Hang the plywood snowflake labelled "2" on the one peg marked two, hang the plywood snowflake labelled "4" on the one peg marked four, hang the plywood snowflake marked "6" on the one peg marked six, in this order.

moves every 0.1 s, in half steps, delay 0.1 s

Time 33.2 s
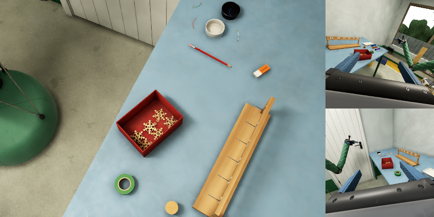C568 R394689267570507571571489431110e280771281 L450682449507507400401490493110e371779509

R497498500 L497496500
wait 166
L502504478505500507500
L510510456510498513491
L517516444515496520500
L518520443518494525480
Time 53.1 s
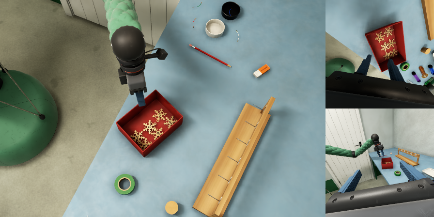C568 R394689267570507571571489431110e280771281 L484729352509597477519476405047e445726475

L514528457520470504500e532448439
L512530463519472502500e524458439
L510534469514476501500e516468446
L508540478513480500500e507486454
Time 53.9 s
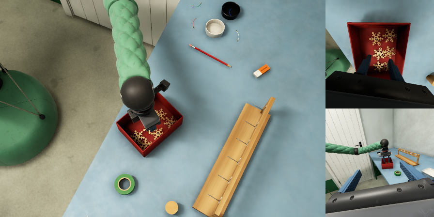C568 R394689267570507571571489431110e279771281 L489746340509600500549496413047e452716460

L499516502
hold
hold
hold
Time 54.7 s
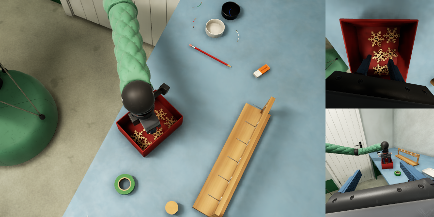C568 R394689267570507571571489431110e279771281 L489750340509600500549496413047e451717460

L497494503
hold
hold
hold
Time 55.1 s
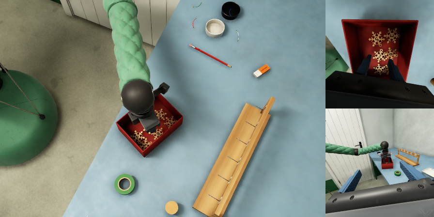C568 R394689267570507571571489431110e279771281 L489750340509600500549496413047e451717460

hold
hold
hold
hold
hold
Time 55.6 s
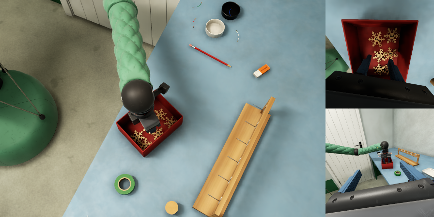C568 R394689267570507571571489431110e279771281 L489750340509600500549496413047e451717460

hold
hold
hold
hold
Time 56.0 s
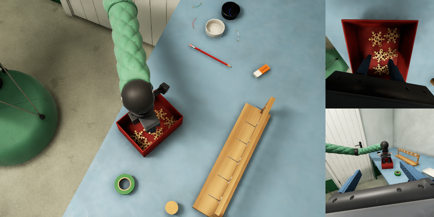C568 R394689267570507571571489431110e279771281 L489750340509600500549496413047e451717460

hold
hold
hold
hold
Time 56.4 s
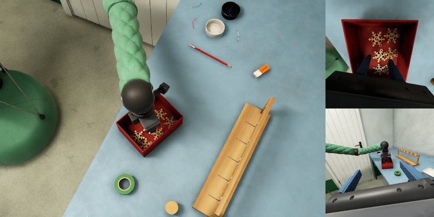C568 R394689267570507571571489431110e279771281 L489750340509600500549496413047e451717460

hold
hold
hold
hold
hold
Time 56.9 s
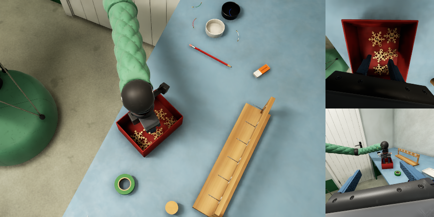C568 R394689267570507571571489431110e279771281 L489750340509600500549496413047e451717460

hold
hold
hold
hold
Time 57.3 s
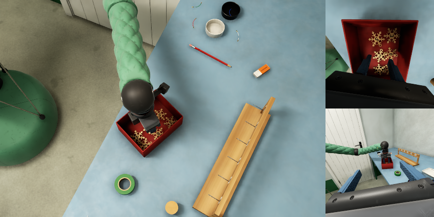C568 R394689267570507571571489431110e279771281 L489750340509600500549496413047e451717460

L500512500497500500500
L501526498
L500528500499500502500
L500518500
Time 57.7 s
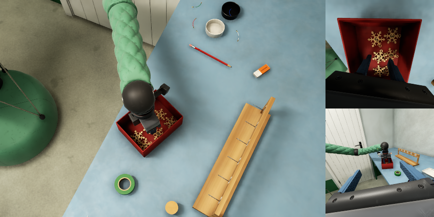C568 R394689267570507571571489431110e279771281 L489753340508600499549495413047e450719461

L499512502
L499506502
L499504502
L499504502
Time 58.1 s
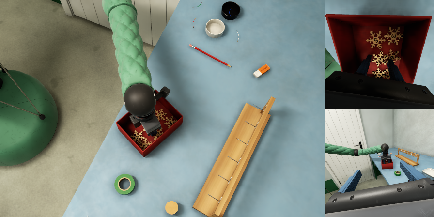C568 R394689267570507571571489431110e279771281 L489756340508600499549496413047e450720461

hold
hold
L497498500500500500496
hold
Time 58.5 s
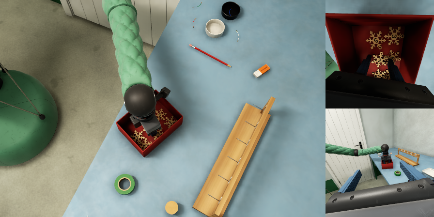C568 R394689267570507571571489431110e279771281 L489757340508600499549495413047e450720461

hold
L499498502500500500496
hold
L499498502500500500496
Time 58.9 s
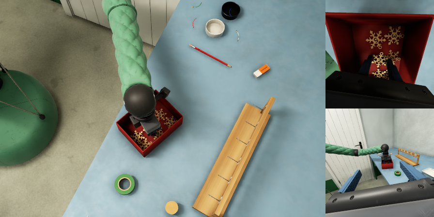C568 R394689267570507571571489431110e279771281 L489757339508600499549495413041e450720461

hold
hold
hold
L499494502
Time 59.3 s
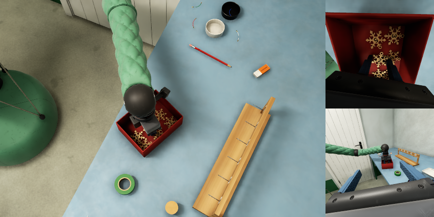C568 R394689267570507571571489431110e279771281 L489757339508600499549495413041e450720461

L499486502
L499474502
L499464502
L499448502
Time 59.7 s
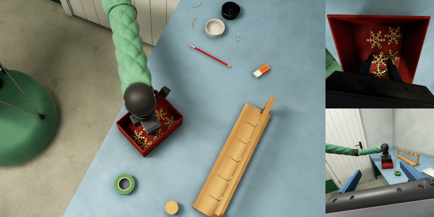C568 R394689267570507571571489431110e279771281 L489755340508600499549495413041e450719460

L499436502
L499428502
L497434500e517462486
L500442500e520452491
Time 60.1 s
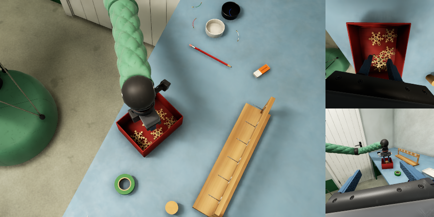C568 R394689267570507571571489431110e279771281 L489743340508600499549495413041e452715460

L500456500e515462491
L499476502e506484489
hold
hold
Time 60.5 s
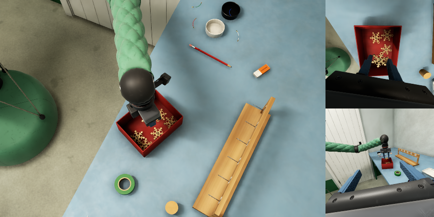C568 R394689267570507571571489431110e279771281 L489734339508600499549495413041e455707460

hold
hold
hold
hold
